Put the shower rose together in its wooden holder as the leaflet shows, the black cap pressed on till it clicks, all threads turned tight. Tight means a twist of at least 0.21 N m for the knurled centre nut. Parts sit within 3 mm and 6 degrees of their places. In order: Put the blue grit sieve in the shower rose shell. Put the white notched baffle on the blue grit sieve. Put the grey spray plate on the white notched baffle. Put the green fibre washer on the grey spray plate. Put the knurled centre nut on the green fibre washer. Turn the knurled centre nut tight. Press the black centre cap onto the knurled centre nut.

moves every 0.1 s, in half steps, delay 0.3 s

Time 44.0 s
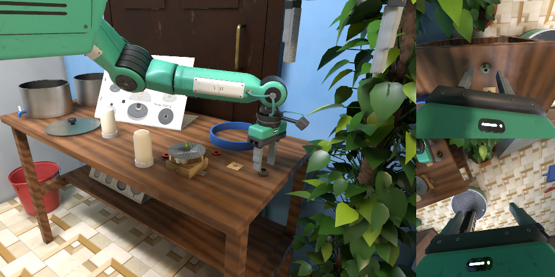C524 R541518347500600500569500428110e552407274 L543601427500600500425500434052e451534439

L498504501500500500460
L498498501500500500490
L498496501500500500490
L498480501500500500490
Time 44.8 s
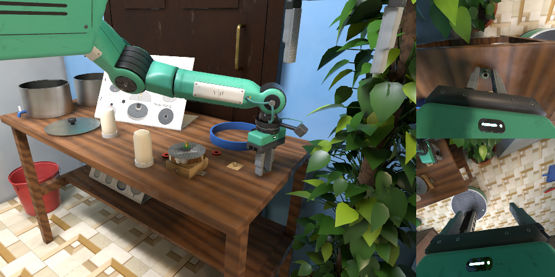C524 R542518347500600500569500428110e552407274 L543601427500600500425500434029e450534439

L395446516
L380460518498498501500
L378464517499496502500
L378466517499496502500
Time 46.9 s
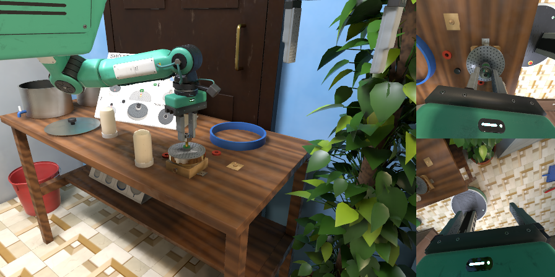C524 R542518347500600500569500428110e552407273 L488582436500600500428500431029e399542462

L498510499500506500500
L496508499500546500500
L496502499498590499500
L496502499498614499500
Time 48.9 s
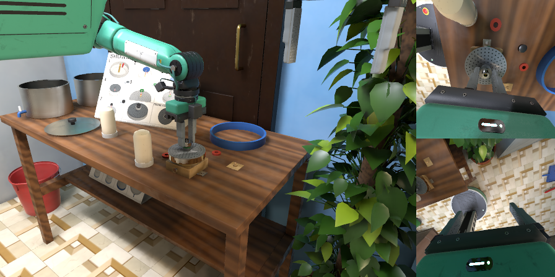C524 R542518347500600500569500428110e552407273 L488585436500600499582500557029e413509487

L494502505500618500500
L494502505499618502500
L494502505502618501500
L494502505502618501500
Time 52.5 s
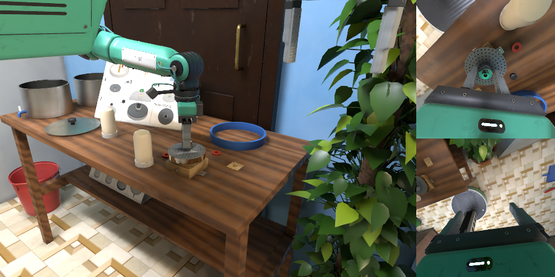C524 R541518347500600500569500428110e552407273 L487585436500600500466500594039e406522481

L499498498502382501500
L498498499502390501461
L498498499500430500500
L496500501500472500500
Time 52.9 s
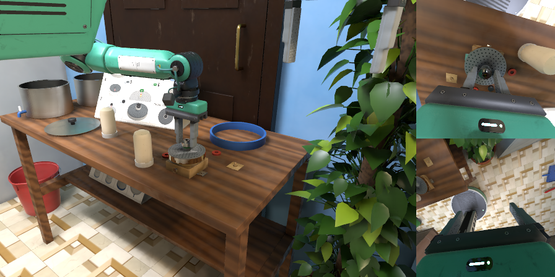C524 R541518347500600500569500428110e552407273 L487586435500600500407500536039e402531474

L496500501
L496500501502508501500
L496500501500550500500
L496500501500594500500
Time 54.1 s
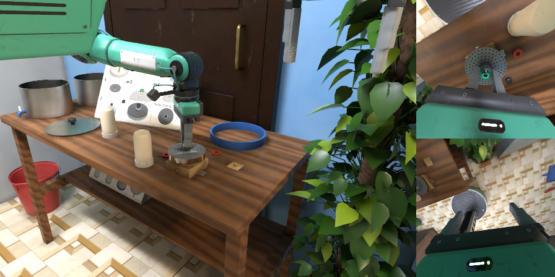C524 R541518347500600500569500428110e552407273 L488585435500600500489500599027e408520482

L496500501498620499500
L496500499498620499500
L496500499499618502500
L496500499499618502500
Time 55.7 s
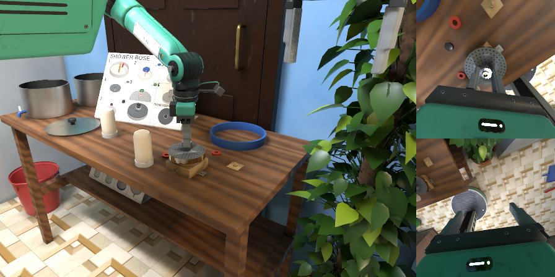C524 R542518347500600500569500428110e552407273 L488586435501600500480500402027e427487491

hold
hold
L492500506501498502512
hold
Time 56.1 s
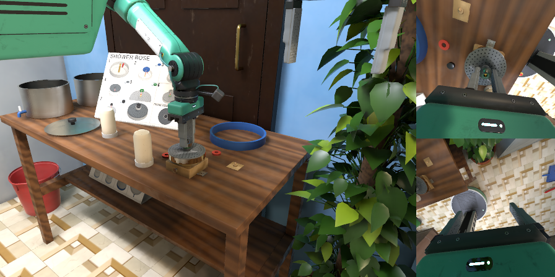C524 R542518347500600500569500428110e552407273 L488586435501600499449500414027e430484491

hold
hold
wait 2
L498498499500492500500
L499498498500452500500
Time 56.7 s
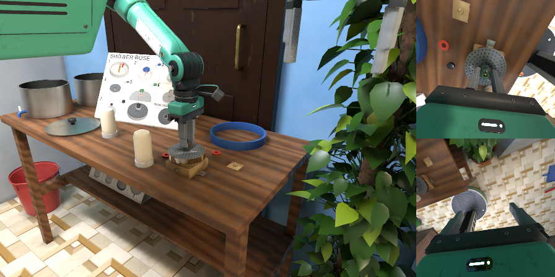C524 R542518347500600500569500428110e552407274 L487586436500600500450500414039e429484491

L499498498502410501500
L498498499502388501500
L498498499502384499500
L496500499501382498500
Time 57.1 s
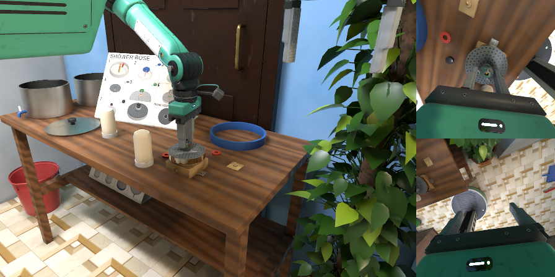C524 R542518347500600500569500428110e552407273 L487586436500600500480500402039e427487491

L496500499501382498500e478534496
L498500499500384500500
L500498500502384501500
L498500499502382501500
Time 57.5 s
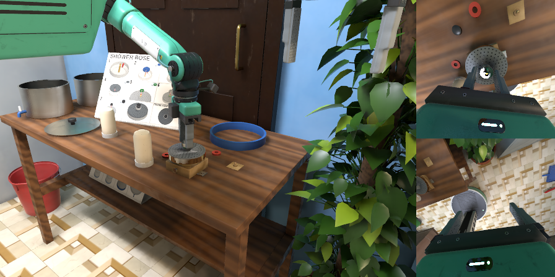C524 R541518347500600500569500428110e552407273 L487586435500600500560500420039e422494491

L498498499501382498500
L496500499501382498500
L496500499502384501500
L499500498502382501500
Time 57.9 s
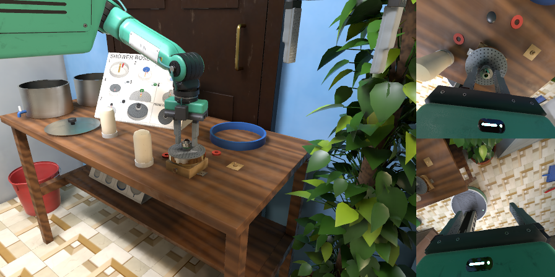C524 R542518347500600500569500428110e552407274 L488586436500600500600500492039e417502489

L501498498502382499500
L498498499501384498500
L496498499501384498500e481534486
L496500499502382501500
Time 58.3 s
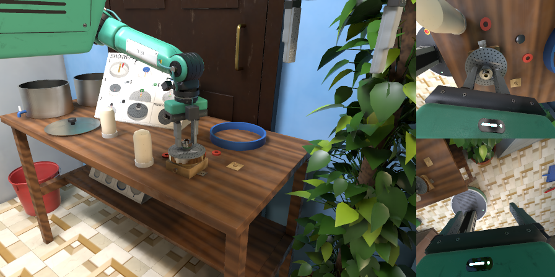C524 R541518347500600500569500428110e552407274 L488586436499600500572500569039e413511486

L499500498502382501500
L499500498502382501500
L498498499502384499500
L500498500502384499500
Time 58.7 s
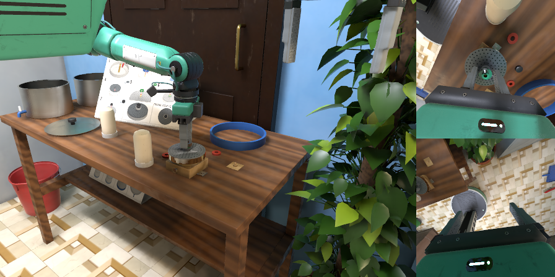C524 R541518347500600500569500428110e552407273 L487586436499600500496500600039e408519483

L498498499501384498500
L498500499500384500500
L498500499502382501500
L499500498502382501500
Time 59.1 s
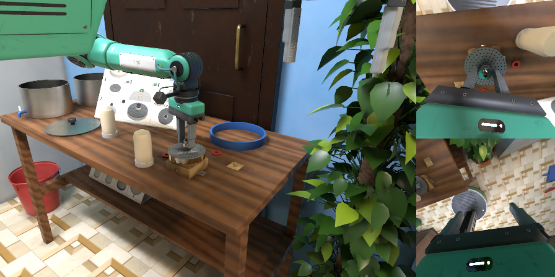C524 R541518347500600500569500428110e552407273 L487586435500600500423500563039e404527477

L499498498502390501461
L498498499500430500500
hold
hold
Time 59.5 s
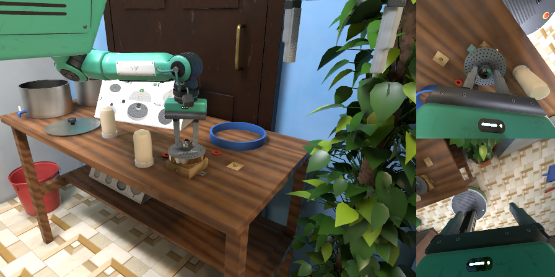C524 R541518347500600500569500428110e552407273 L487586435500600500401500486036e400536469

L496500501500508500500
L496500501500548500500
L496500501500592500500
L496500501500616500500
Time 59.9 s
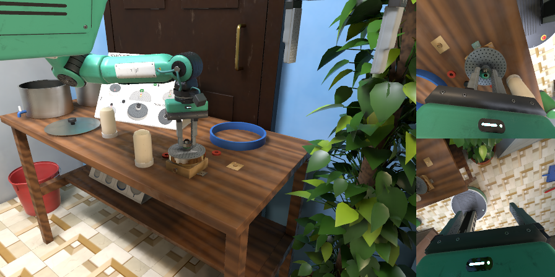C524 R542518347500600500569500428110e552407273 L488586435500600499403500475027e400538468

L496500501500620500500
L496500501500620500500
L496500501498620499500
L496500501498620499500
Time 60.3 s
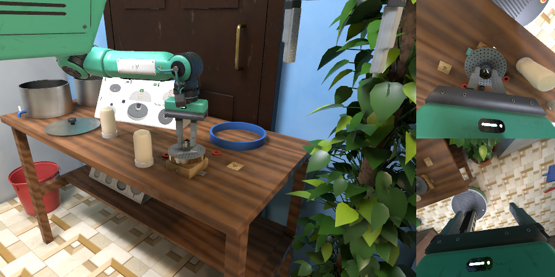C524 R541518347500600500569500428110e552407273 L488586435500600500411500546027e403530475

L496500501498618499500e522452530
L496500501498618499500
L496500501498618499500
L496500501500618500500
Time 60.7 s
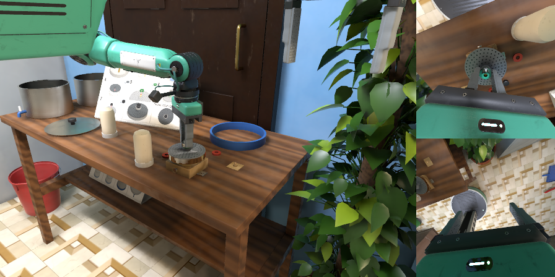C524 R541518347500600500569500428110e552407273 L487586435500600500476500597027e407521481

L496500501499618502500
L496500499499620502500
L496500499498618501500
L496500499498618501500
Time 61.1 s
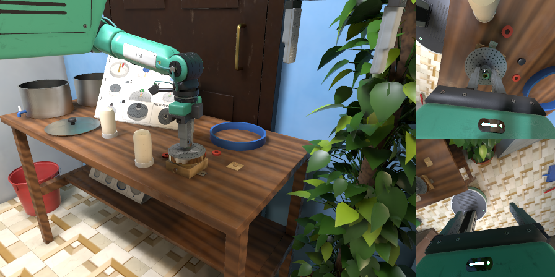C524 R542518347500600500569500428110e552407273 L488586436500600500557500582027e412512486

L496500499499618502500
L494500498499618502500
L494500500499618502500e528458511
L494500500499618502500
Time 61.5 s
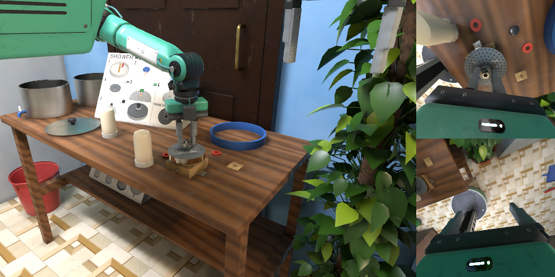C524 R542518347500600500569500428110e552407273 L488586436500600500599500511027e416504489

L494500500499618502500
L494500500499618502500
L491500502499618502500
L491500502499618502500
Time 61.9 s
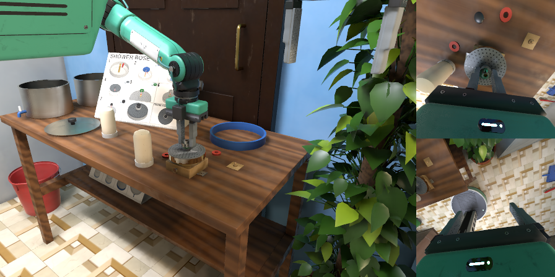C524 R542518347500600500569500428110e552407273 L488586435501600501574500432027e422496491

L491500502499618502500
L491500503499618502500
L491500503499610502500e530460497
L491500503501570502500
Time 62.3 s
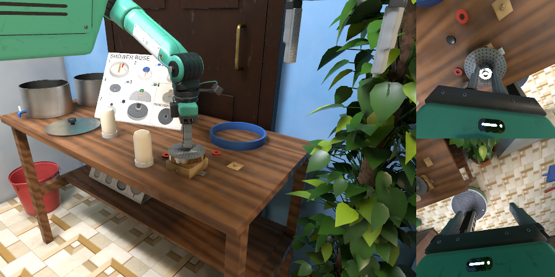C524 R542518347500600500569500428110e552407273 L488586435501600500498500400027e426488491

L493500504501528502500
hold
hold
L492500506501498502512
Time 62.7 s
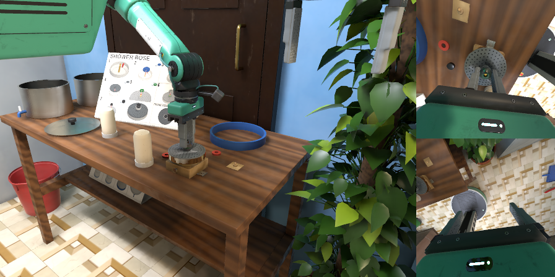C524 R542518347500600500569500428110e552407274 L488586435501600499447500415027e430483491

hold
hold
hold
L499498498500492500500
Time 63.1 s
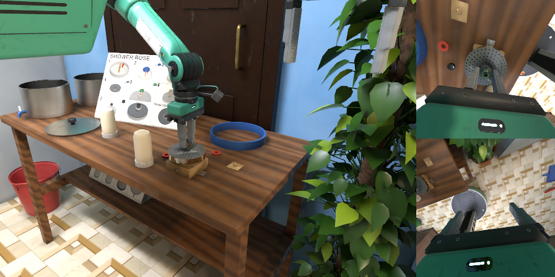C524 R541518347500600500569500428110e552407274 L487586436500600500447500415039e430483491

L499498498500454500500
L499498498502410501500
L498498499502386499500
L498500499501384498500
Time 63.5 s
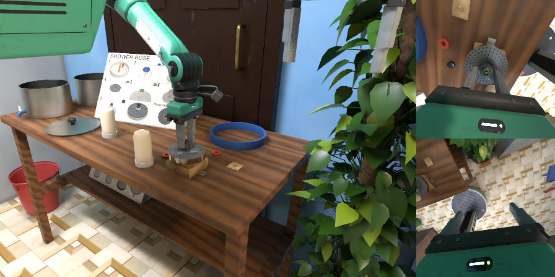C524 R542518347500600500569500428110e552407273 L487586436500600500459500409039e429484491

L498500499501384498500
L498500499500382500500
L498498499502382501500
L498498499502382501500
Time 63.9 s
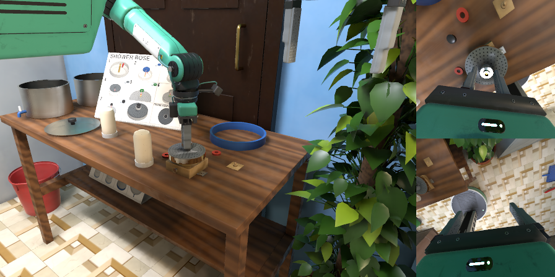C524 R541518347500600500569500428110e552407273 L487586436500600500539500408039e424492491

L498498499502384499500
L496500499501384498500
L496500499501384498500
L498500499500382500500e480534490
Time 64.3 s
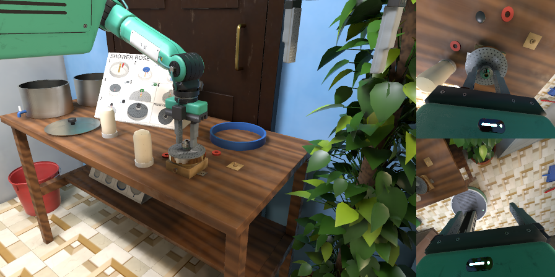C524 R542518347500600500569500428110e552407273 L488586436499600501595501469039e419500490

L499498498502382501500
L498498499502384501500
L498500499502384499500
L498500499502382499500
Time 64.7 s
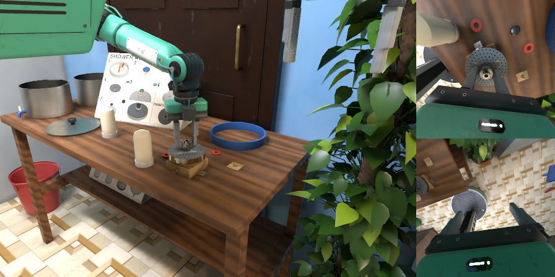C524 R541518347500600500569500428110e552407273 L487586436499600500586501550039e414508488

L499498498502384499500
L499498498500384500500
L498500499500384500500
L498500499502384501500
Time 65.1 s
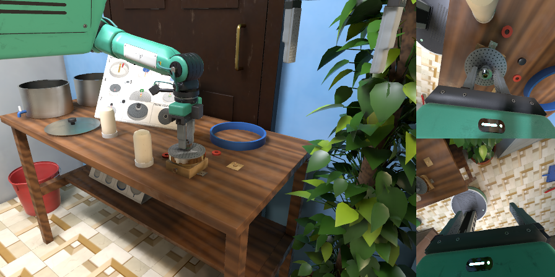C524 R541518347500600500569500428110e552407273 L487586436499600500520500598039e410516484

L498498499502382499500
L499498498502382499500
L498500499502382501500
L498500499502382501500e488538469
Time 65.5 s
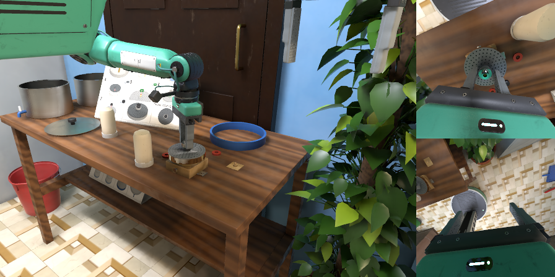C524 R541518347500600500569500428110e552407273 L487586436500600499440500580039e405525478

L498500499502384501500
L499498498502392501461
L499498498500430500500
hold
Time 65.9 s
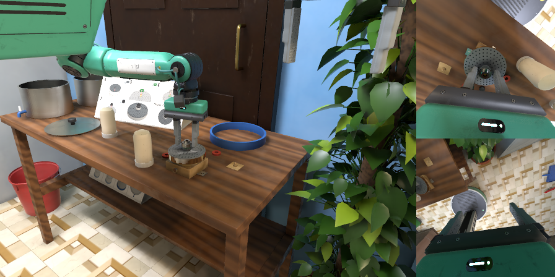C524 R541518347500600500569500428110e552407273 L487586436500600500400500508039e402533472

L496498501500496500500
L496500501500508500500
L496500501500548500500
L496500501500592500500
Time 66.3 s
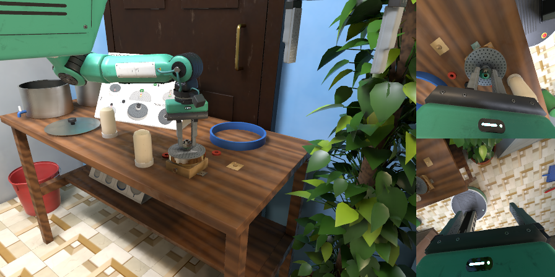C524 R542518347500600500569500428110e552407273 L488586435500600499403500477027e400537468

L496500501500614500500
L496500501500618500500
L496500501498618499500
L496500501498618499500
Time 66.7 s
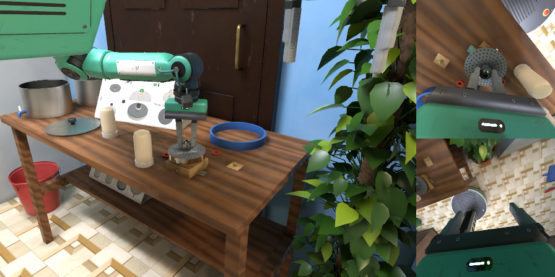C524 R541518347500600500569500428110e552407273 L488586435500600500404500529027e403531474

L496500501498618499500
L498500501498618499500
L498500501498618499500
L498500501498618499500
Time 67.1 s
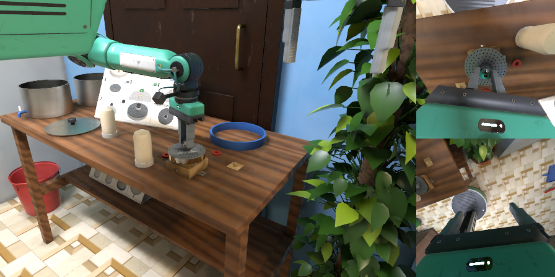C524 R541518347500600500569500428110e552407273 L487586435500600500459500591027e406522480

L498500501498616499500
L496500499498616499500e525456520
L496500499498618499500
L496500499498618501500
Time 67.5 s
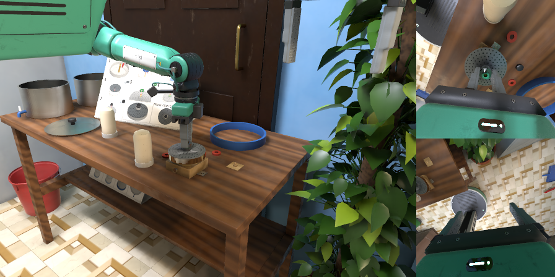C524 R541518347500600500569500428110e552407273 L488586436500600500541500591027e411514485

L496500499499618502500
L496500499499618502500
L494500498499618502500
L494500500498618501500
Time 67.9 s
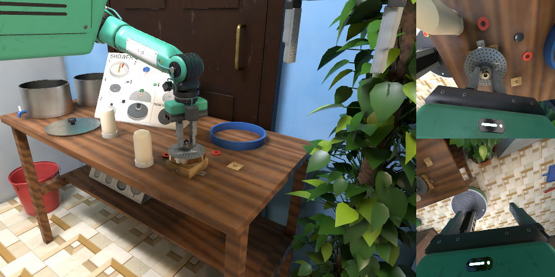C524 R542518347500600500569500428110e552407273 L488586436500600501596500530027e416505488

L494500500498618501500
L494500500499618502500
L492500500499616502500
L492500500499616502500e530458503
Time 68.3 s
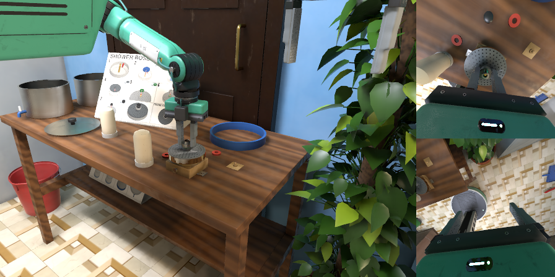C524 R542518347500600500569500428110e552407273 L488586436501600500585499448027e420498490

L491500502499618502500
L491500502499618502500
L491500503499618502500
L491500503500608500500
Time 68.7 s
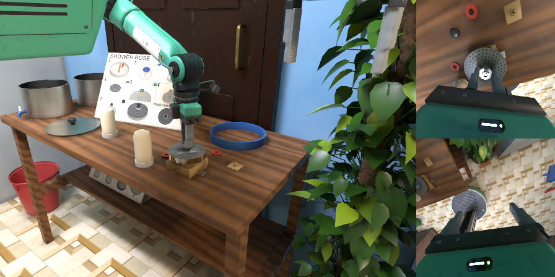C524 R542518347500600500569500428110e552407273 L488586435501600500518500402027e426489491

L491498503502570501500
L492498506501528502500
hold
hold
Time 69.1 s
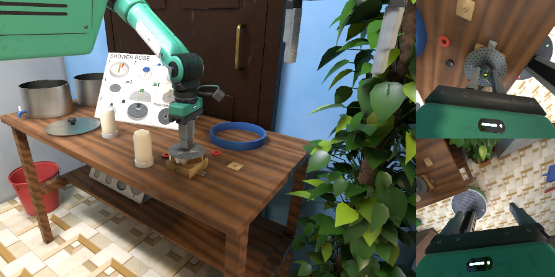C524 R542518347500600500569500428110e552407273 L488586435501600499449500414027e430483491

L492498506501498502512
hold
hold
L498498499
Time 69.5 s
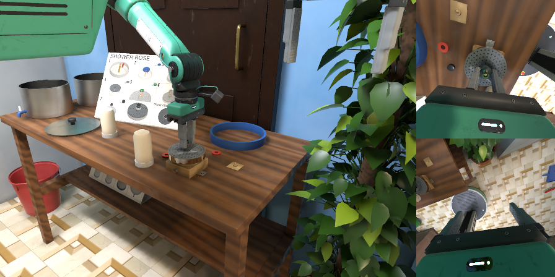C524 R542518347500600500569500428110e552407273 L488586435501600499446500416028e430483491

L499498498502492501500
L499500498502452501500
L499500498501410498500
L498498499501388498500
